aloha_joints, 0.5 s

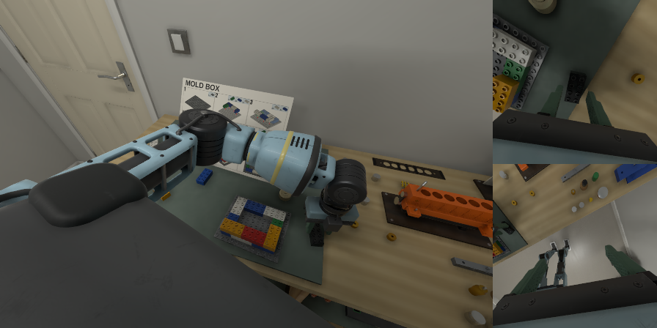R joints 129 68 -87 119 -70 107 -126, 368 -331 331, 0 0 -100, 0 -100 0, 110. L joints 95 14 -96 90 78 -82 -74, 452 15 53, 1 1 -100, 48 -88 0, 44. Torso joints 480. Base. Head 33 45. Camera 129 44 564, 59 38 -71, 54 -84 0
[1.651, 0.242, -1.674, 1.572, 1.361, -1.428, -1.288, 0.40, 2.248, 1.189, -1.515, 2.075, -1.229, 1.859, -2.201, 1.00, 0.480, 0.000, 0.000, 0.000, 0.576, 0.787]

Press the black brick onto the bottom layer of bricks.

[1.612, 0.231, -1.693, 1.535, 1.330, -1.398, -1.298, 0.40, 2.248, 1.189, -1.515, 2.075, -1.229, 1.859, -2.202, 1.00, 0.480, 0.000, 0.000, 0.000, 0.576, 0.787]
